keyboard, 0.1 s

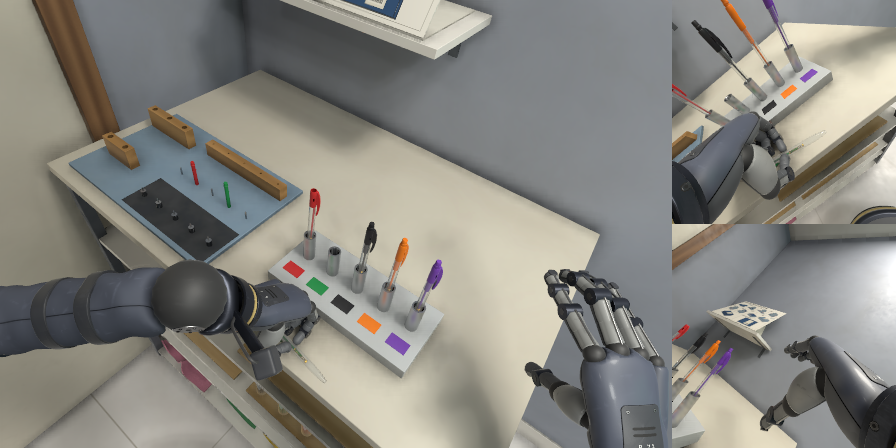R 257 372 215, -7 42 90, -3 -91 42, 96, tips 15 -12 123, 21 106 124, 4 106 125, -13 107 122, -28 104 102. L -20 553 274, 8 99 -8, -73 0 -69, 0, tips 18 -35 106, 19 -54 107, 7 -43 69, -10 -40 60, -21 -40 55. Base. Camera 553, 6 72 69, 100 -8 0

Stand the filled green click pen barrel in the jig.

L> r1 middle 0 0 -1 little 0 0 -1
